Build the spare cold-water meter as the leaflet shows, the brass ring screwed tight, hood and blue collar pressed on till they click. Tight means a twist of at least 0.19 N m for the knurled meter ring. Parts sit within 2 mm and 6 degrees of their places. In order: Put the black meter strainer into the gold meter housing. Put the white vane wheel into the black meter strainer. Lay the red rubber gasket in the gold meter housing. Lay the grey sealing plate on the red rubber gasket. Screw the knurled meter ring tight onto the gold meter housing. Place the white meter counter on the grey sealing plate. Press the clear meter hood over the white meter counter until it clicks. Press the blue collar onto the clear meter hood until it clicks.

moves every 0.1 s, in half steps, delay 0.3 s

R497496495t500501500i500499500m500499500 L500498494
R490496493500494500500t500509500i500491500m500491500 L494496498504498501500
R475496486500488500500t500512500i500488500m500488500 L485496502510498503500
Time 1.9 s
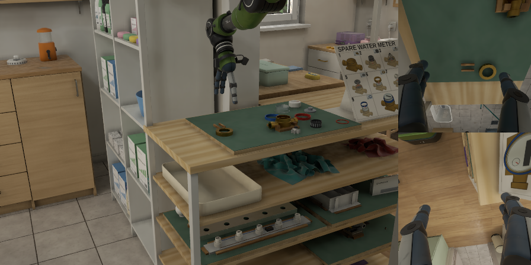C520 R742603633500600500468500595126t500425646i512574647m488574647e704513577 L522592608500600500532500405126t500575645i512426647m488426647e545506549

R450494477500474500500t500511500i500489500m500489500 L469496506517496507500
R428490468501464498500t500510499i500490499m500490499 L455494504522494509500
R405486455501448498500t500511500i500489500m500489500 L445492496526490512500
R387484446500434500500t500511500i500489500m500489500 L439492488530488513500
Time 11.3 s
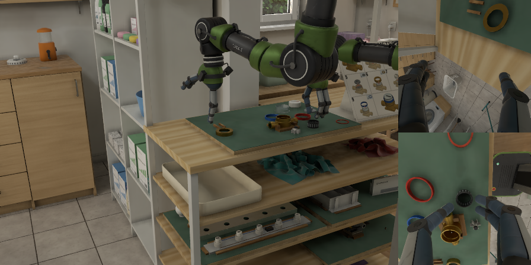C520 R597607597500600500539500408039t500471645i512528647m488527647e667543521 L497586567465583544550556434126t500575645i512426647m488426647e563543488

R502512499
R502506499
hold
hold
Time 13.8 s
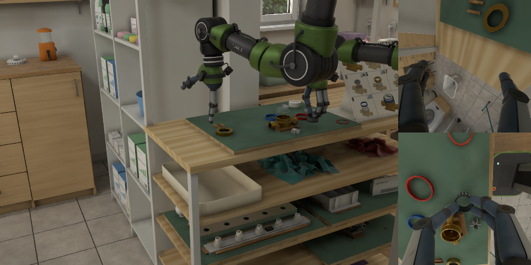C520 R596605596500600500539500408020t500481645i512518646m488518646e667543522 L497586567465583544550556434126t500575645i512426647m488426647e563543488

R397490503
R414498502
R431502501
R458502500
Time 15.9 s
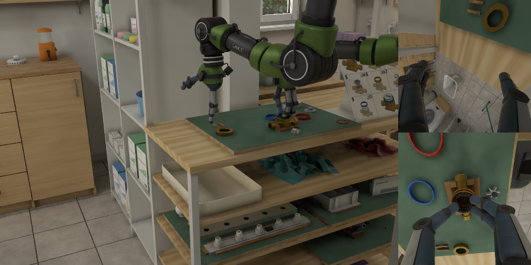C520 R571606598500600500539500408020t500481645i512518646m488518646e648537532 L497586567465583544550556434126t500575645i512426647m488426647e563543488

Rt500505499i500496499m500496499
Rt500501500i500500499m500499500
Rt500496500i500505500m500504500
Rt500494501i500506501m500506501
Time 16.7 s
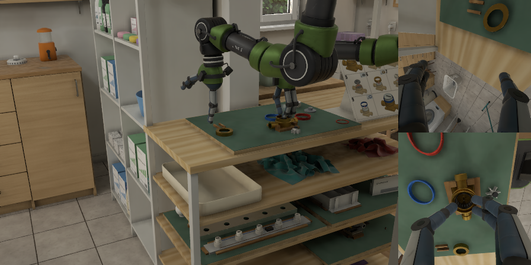C520 R571606598500600500539500408028t500477645i512522646m488522646e648537532 L497586567465583544550556434126t500575645i512426647m488426647e563543488

hold
R506490493500510500500t500502500i500499500m500498500
R509482484500522500500t500505499i500496499m500496499
R518480468502540501500t500502500i500499500m500498500
R526484453502552501500t500504499i500496499m500496499
R533492439500562500500t500501500i500498500m500498500
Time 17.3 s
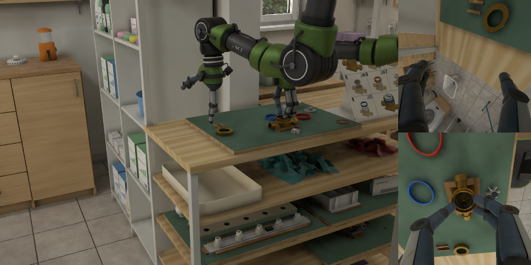C520 R571605597500600500537500407030t500476646i512524647m488523647e648537532 L497586567465583544550556434126t500575645i512426647m488426647e563543488

R536496435500564500500t500503500
R532504441500560500500t500500501
R527510452500552500500t500503500i500498500m500498500
R517510470500536500500t500499500i500499500m500500501
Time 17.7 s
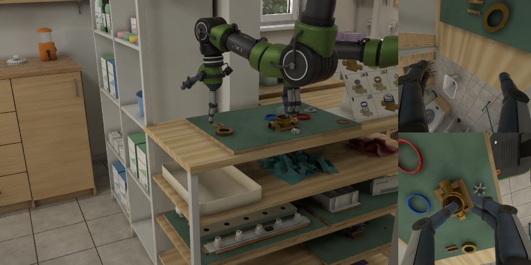C520 R575603590500600500509500400023t500479645i512520646m488520646e650539529 L497586567465583544550556434126t500575645i512426647m488426647e563543488

Rm500501500
Rm500501500
hold
hold
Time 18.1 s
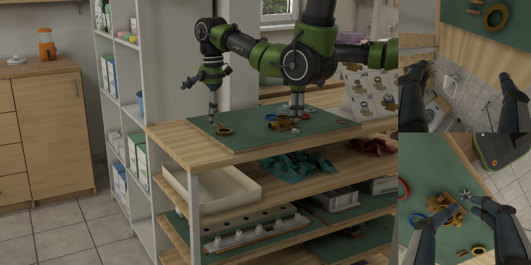C520 R578605583499600501482500402021t500480645i512519646m488519647e652540526 L497586567465583544550556434126t500575645i512426647m488426647e563543488

R502510501500524500500
R504522501500548500500
R504532501500556500500
R504534501500546500500
R504532501
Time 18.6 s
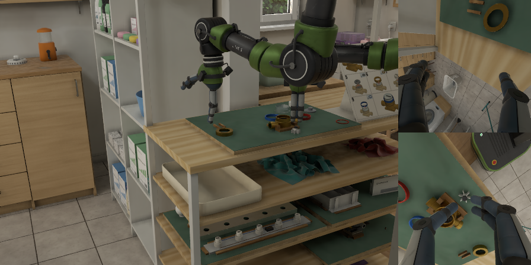C520 R579605582500600500479500402023t500479645i512519646m488519647e652540526 L497586567465583544550556434126t500575645i512426647m488426647e563543488

R502526501500512500500
R502518499
R502510499
hold
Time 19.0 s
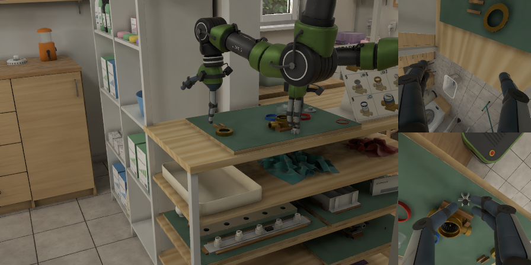C520 R579611583500600500454500411023t500479645i512519646m488519647e646538528 L497586567465583544550556434126t500575645i512426647m488426647e563543488

R502502499
hold
hold
hold
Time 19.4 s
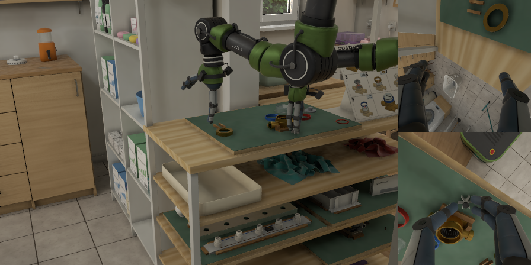C520 R579613583500600500452500412023t500479645i512519646m488519647e645537529 L497586567465583544550556434126t500575645i512426647m488426647e563543488

Rt500504500i500497500m500496500
Rt500505500i500496500m500495500
Rt500505500m500495500
Rt500505500i500496500m500495500
Rt500505500i500496500m500495500
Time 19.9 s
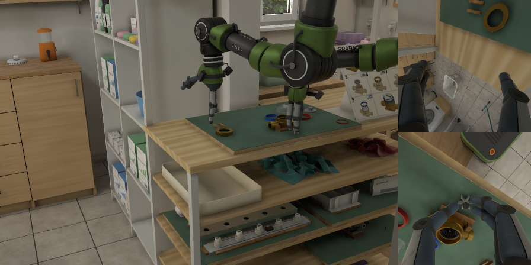C520 R579613583500600500452500412020t500481645i512518646m488518647e645537529 L497586567465583544550556434126t500575645i512426647m488426647e563543488

Rt500504500i500496500
Rt500501500i500499500m500499500
Rt500503499i500498499m500497499
Rt500506497i500495498m500495498
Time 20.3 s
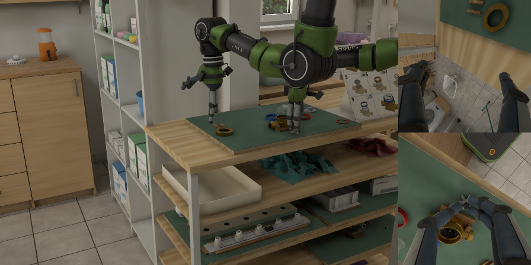C520 R579613583500600500452500412009t500487645i512514646m488512647e645537529 L497586567465583544550556434126t500575645i512426647m488426647e563543488

Rt500509496i500494497m500493497
Ri500494498
R502498499
R502496499
R502492499
R502488499
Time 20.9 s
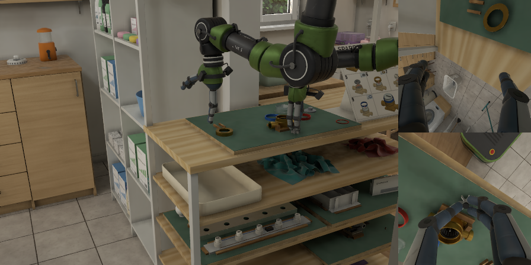C520 R579613583500600500452500412007t500488645i512513646m488512647e645537529 L497586567465583544550556434126t500575645i512426647m488426647e563543488

R502476499
R502462501
R494444513
R488436528
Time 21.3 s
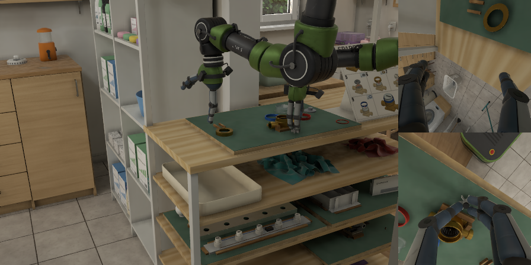C520 R579612583500600500452500412007t500488645i512513646m488512647e646537529 L497586567465583544550556434126t500575645i512426647m488426647e563543488

R474446553
R467464571
R464486575
R469496564500502500500
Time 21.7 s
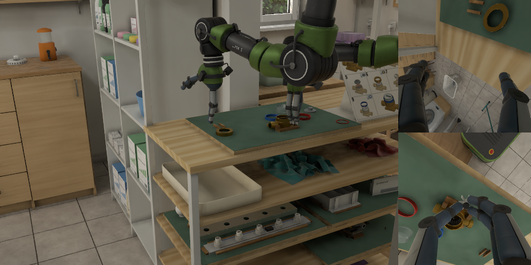C520 R577604585500600500453500412007t500488645i512513646m488512647e646537529 L497586567465583544550556434126t500575645i512426647m488426647e563543488

R480500540
R492500521
hold
hold
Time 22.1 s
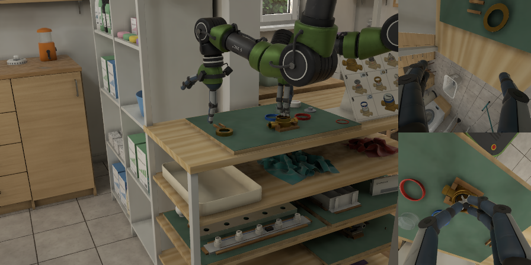C520 R572602597500600500452500412007t500488645i512513646m488512647e637532536 L497586568465583544550556434126t500575645i512426647m488426647e563543488

hold
R502498499
R502500499
R502504499
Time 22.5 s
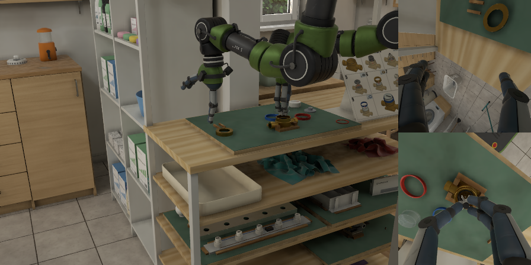C520 R571602598500600500452500412007t500488645i512513646m488512647e635531538 L497586567465583544550556434126t500575645i512426647m488426647e563543488

R502508499
R502514499
R502516499
R502520499
R502520499
